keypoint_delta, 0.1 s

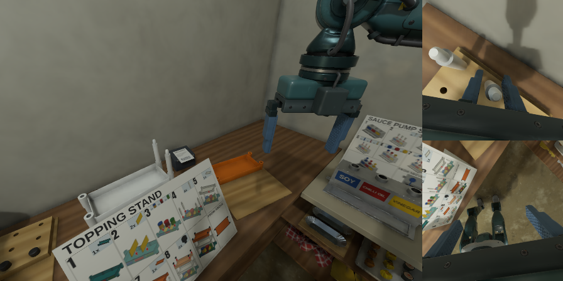R 165 168 263, 0 100 0, 100 0 -1, 110. L -746 539 299, -42 88 24, 51 1 86, 34. Base. Camera 1432, 0 51 86, 100 0 0

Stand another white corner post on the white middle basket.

R500500500 L500501499483500471517500529 B500500500
